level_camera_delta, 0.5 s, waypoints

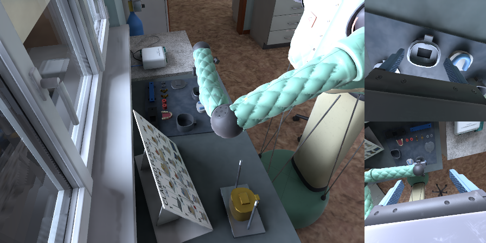R -36 272 1175, 0 100 0, -16 0 99, 110. L 68 812 1118, 0 100 0, 11 0 -99, 96. Camera 882, -3 69 72, 100 4 0

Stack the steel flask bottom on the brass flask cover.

R500500500 L499526501500501500511
